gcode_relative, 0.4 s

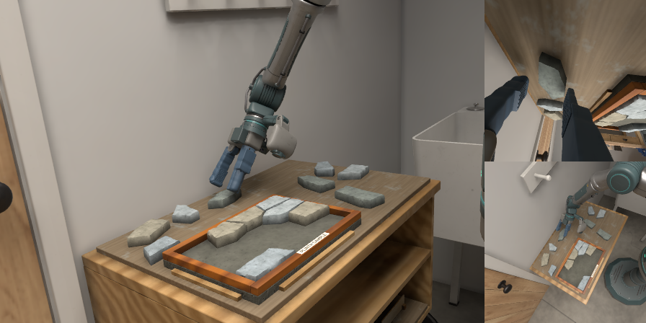R 689 95 53, 5 60 -80, -98 19 8, 61. Base. Camera 2 836 397, 63 -72 -27, -77 -64 -9

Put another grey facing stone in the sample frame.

G91 G1 X2.6 Y8.8 Z-11.5 A0.0 B0.0 C-0.2 S21.1
